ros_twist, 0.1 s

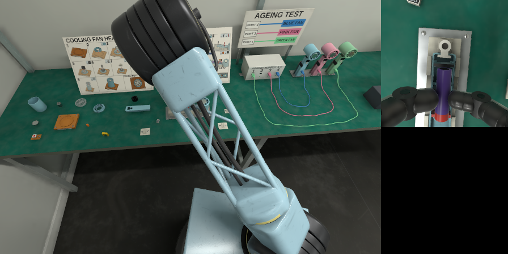R 616 375 65, -4 17 -98, 96 28 1, 10, tips 0 -19 158, 30 100 174, 0 14 161, -30 106 171. Camera 9 217 796, 54 10 -83, 18 -98 0

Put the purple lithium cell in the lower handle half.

twist: {linear: {x: 0.004, y: 0.003, z: -0.023}, angular: {x: 0.00, y: 0.00, z: 0.00}}
gripper: {position: 0.000}
thumb: {thumb_x: 0.000, thumb_y: 0.000, thumb_z: 0.000}
index: {index_x: 0.000, index_y: 0.000, index_z: 0.000}
middle: {middle_x: 0.000, middle_y: 0.000, middle_z: 0.000}
ring: {ring_x: 0.000, ring_y: 0.000, ring_z: 0.000}
